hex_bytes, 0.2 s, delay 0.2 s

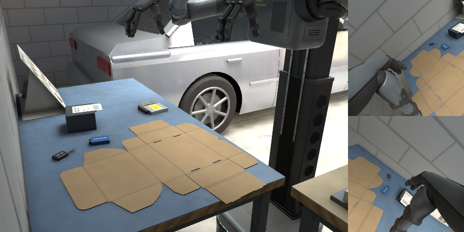R -98 131 1114, 0 100 0, -90 0 -43, 96, tips 17 -13 122, 29 106 124, 6 107 125, -18 107 121. L 176 107 852, 0 100 0, 90 0 43, 96, tips 17 13 122, 29 -106 123, 6 -107 125, -18 -107 121. Base. Camera 1306, 0 38 93, 100 1 0

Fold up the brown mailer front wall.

7F380080080080080000080080080080080080080080080080080080080080080080080080000080080080080080080080080080080080080080C80086F
